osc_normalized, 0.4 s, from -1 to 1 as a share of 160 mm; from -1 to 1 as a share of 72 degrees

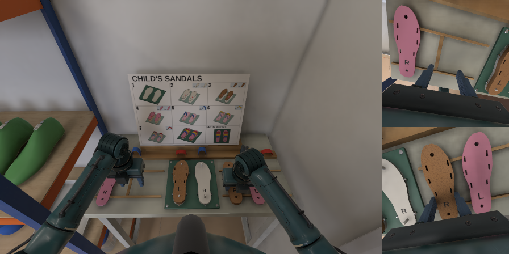R 437 -158 23, 17 0 -98, 0 -100 0, 43. L 435 207 54, 4 0 -100, 1 -100 0, 56. Base. Head 0 43. Camera 112 0 625, 73 0 -68, 0 -100 0

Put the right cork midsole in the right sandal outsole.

[0.003, 0.063, 0.146, 0.000, 0.000, 0.000, 0.33, 0.000, 0.235, -0.006, 0.000, 0.000, 0.000, -0.01, 0.000, 0.000, 0.000, 0.000, 0.000]
